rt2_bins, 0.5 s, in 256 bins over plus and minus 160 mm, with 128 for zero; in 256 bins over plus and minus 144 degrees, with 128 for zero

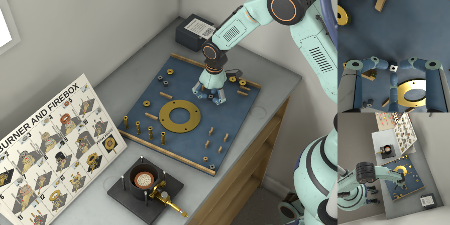R 470 -10 20, 0 0 -100, -22 98 0, 28, tips 0 -22 132, 19 11 133, -18 11 132. Base. Camera -48 901 1229, 39 -49 -78, -79 -61 0

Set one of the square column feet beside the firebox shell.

0 128 128 122 128 128 128 222 128 133 128 125 126 128 131 126 128 128 128 128
